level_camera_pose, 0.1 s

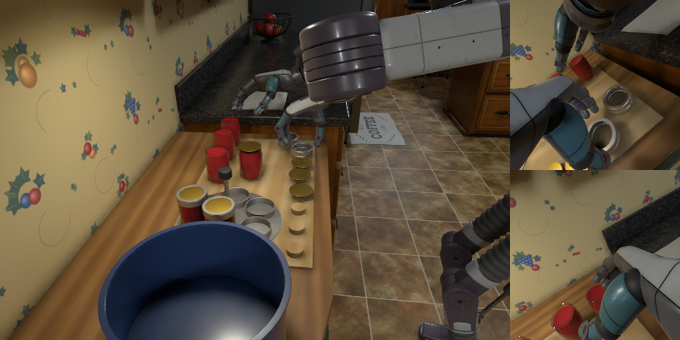R -36 403 1105, -61 58 -53, -66 0 75, 78, tips 21 9 153, 30 107 154, 6 107 154. L 127 487 1024, 0 100 0, 94 0 -33, 74, tips 21 -11 153, 34 -106 155, 9 -105 155. Base. Camera 551, -2 50 87, 100 4 0
R491601526439558447434500575078t500500500i500500500m500500500 L532622506500600500594500467074t500500500i500500500m500500500 B500500500

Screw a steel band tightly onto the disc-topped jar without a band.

L532626506500600500594500467065t500495500i500504500m500505500
